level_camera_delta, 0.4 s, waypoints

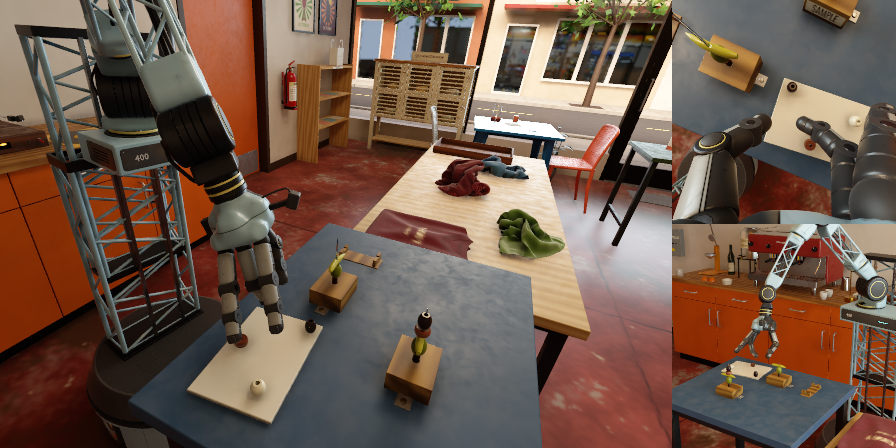R -84 377 492, 38 92 -3, -6 -1 -100, 33, tips 0 -29 176, 30 115 165, 0 27 178, -30 125 157. Camera 472, 3 46 89, 100 -6 0

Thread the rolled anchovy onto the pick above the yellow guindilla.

R469509481496547485499t500500500i500507494m500500499r500500500
